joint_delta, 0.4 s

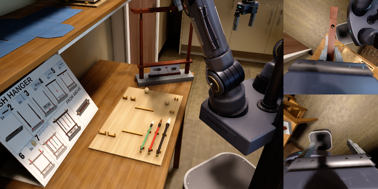R joints -1 2 7 105 -21 76 13, 369 -249 1039, 0 0 -100, 0 -100 0, 110. L joints -3 18 17 67 -2 102 91, 435 145 1179, -12 -35 -93, -95 33 0, 21. Torso joints 471. Base. Camera -481 884 1498, 71 -42 -57, -51 -86 -1

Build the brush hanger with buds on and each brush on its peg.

R500499500501500500500500 L503498497520500480495479 B500500500
